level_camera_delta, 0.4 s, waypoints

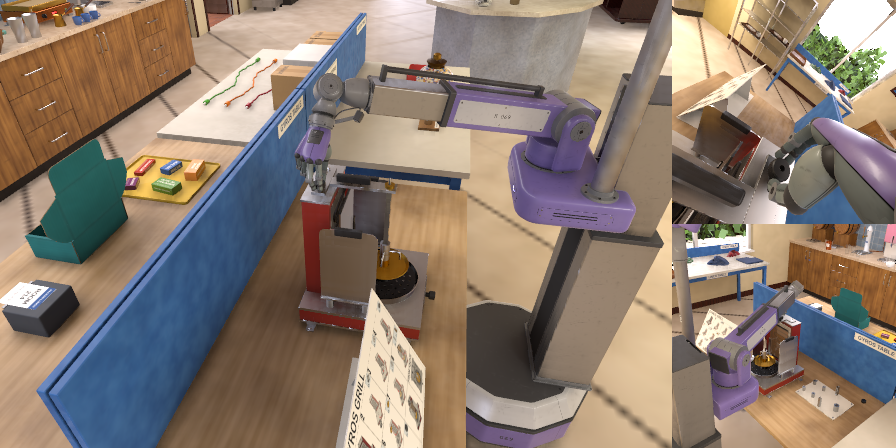R -46 604 1009, 0 100 0, -34 0 -94, 27, tips 15 26 122, 24 68 123, 7 68 123, -8 32 78, -18 32 70. Base. Camera 1021, 0 59 81, 100 1 0

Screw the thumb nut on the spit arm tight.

R500500500500512500483t500504499i500495500m500495500r500500499l500500500 B500500500
